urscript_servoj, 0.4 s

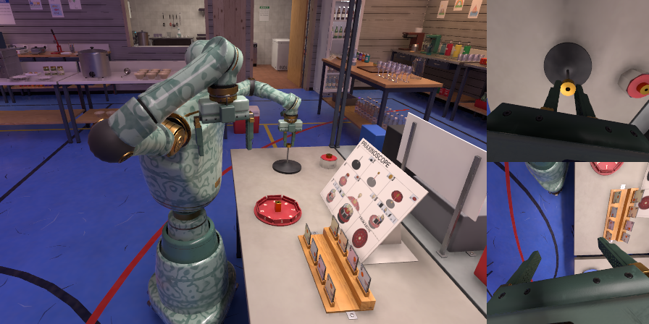R joints 169 73 -118 114 -127 162 -149, 323 -374 420, 2 0 -100, 85 53 1, 110. L joints 101 82 -98 120 119 -101 0, 392 389 134, 0 -1 -100, 94 34 0, 27. Torso joints 293. Base. Camera 550 -1024 715, -24 87 -44, 96 27 0
servoj([2.9578, 1.2708, -2.0543, 1.9870, -2.2165, 2.8195, -2.6041]) # right
rq_move(0) # right
servoj([1.7663, 1.4313, -1.7109, 2.1028, 2.0772, -1.7707, -0.0007]) # left
rq_move(193) # left
set_torso([0.293])
set_base([0.000, 0.000, 0.0000])

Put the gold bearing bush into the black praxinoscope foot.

servoj([1.7559, 1.4296, -1.7136, 2.1008, 2.0630, -1.7563, -0.0065]) # left
rq_move(255) # left
